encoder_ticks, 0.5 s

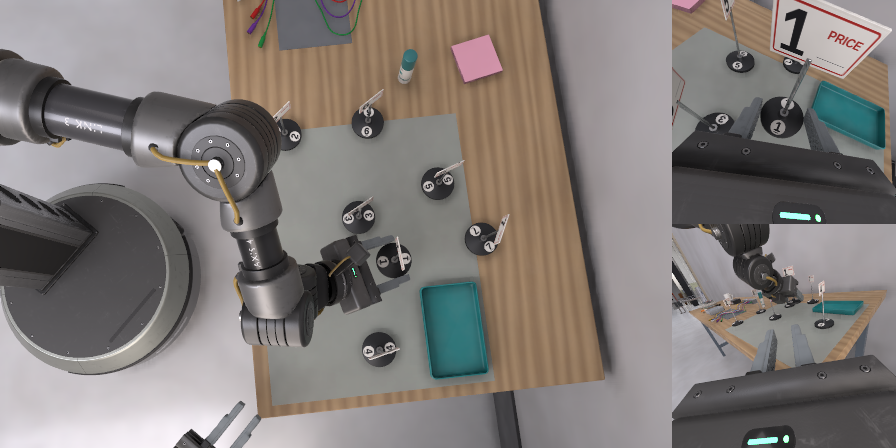R joints 66 7 -99 57 12 40 -107, 611 149 105, 0 100 0, 100 0 0, 22. L joints 96 30 -128 83 -81 -40 31, 641 488 75, 41 71 -58, 87 -50 0, 59. Torso joints 736. Camera 623 359 1037, -10 12 -99, 78 63 0
2804,2125,920,2692,2185,2500,832,22,3143,2393,589,2987,1130,1592,2396,59,736

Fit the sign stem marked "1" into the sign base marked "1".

2804,2126,920,2693,2185,2499,832,22,3042,2318,596,2645,1141,1708,2360,49,736
